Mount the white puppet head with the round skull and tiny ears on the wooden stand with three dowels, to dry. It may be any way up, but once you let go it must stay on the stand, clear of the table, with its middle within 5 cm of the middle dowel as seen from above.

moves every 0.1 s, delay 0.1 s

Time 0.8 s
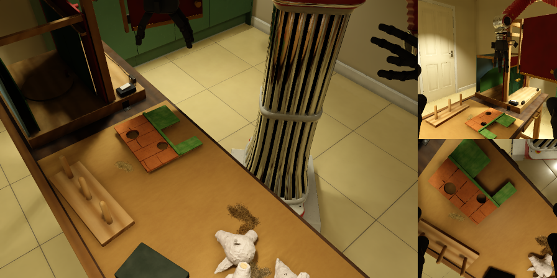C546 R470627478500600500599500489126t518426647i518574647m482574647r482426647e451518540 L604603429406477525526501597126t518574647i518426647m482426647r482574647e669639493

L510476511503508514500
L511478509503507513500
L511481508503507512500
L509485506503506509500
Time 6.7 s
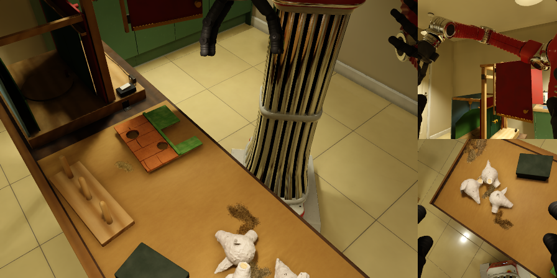C546 R518587397504584445406522527122t518431646i518569647m482569647r482431647e468518494 L610591435419454535538502592126t518574647i518426647m482426647r482574647e664640493

R505495472490484505500
R504496469489484506500
R502497468489485506500
R500497470490487506500
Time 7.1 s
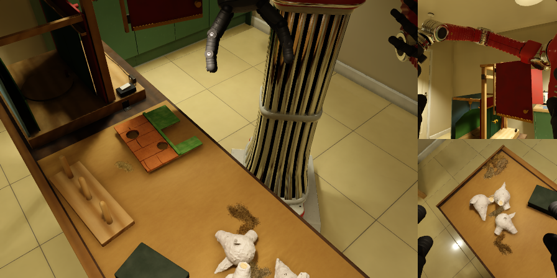C546 R520585384512576436401516501122t518431646i518569647m482569647r482431647e469521490 L610591435419454535538502592126t518574647i518426647m482426647r482574647e664640493

R498497472491489505500
R497498477493492504500
R497498483495495503500
R499498491497498502500
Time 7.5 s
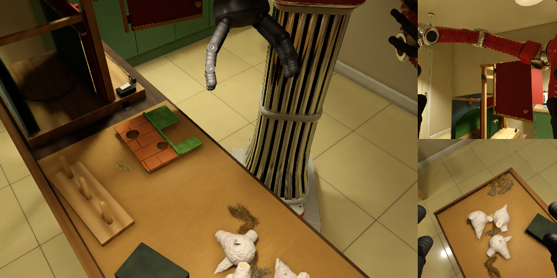C546 R519585372516569430401509485122t518431646i518569647m482569647r482431647e471525485 L610591435419454535538502592126t518574647i518426647m482426647r482574647e664640493

hold
hold
R499498502500500500500
hold
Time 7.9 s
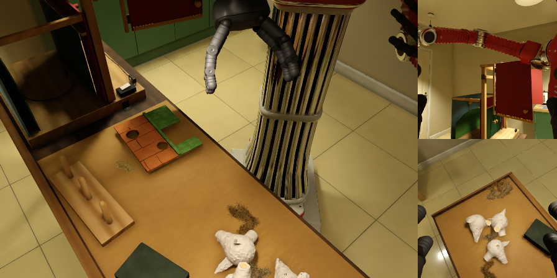C546 R519584371516568429401507484122t518431646i518569647m482569647r482431647e472526484 L610591435419454535538502592126t518574647i518426647m482426647r482574647e664640493

hold
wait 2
R501498502
R501497502
hold
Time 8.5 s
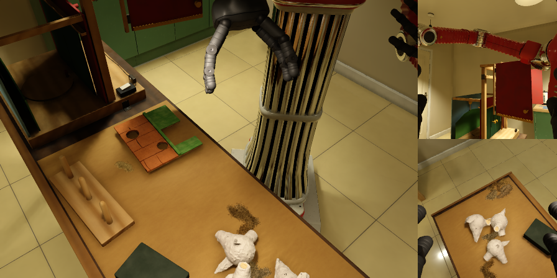C546 R519584371516568429402507484122t518431646i518569647m482569647r482431647e472526484 L610591435419454535538502592126t518574647i518426647m482426647r482574647e664640493

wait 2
R500499501 L500499501
R500501501 L500501501
R500505501e502501500 L500505501e499506500
R500509501e505502501 L500509501e499511500
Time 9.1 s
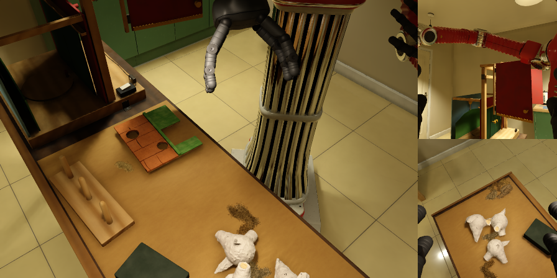C546 R519585371516568429401507484122t518431646i518569647m482569647r482431647e473526484 L610592435419454535538502592126t518574647i518426647m482426647r482574647e664640493

R500512501e505506501 L500512501e500515500
R500514501e504509501 L500513501e501517500
R500517501e504513500 L500517501e501520500
R500521501e504515500 L500521501e501522500
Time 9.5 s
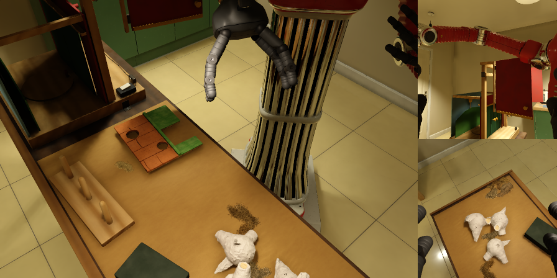C546 R519590371516568429402507484122t518431646i518569647m482569647r482431647e474528484 L610597435419454535538502592126t518574647i518426647m482426647r482574647e664645493

R500523501e504516499 L500524501e501522501
R500525501e504517499 L500525501e500522501
R500523501e504517499 L500523501e500522501
R500523501e503518499 L500523501e500523500
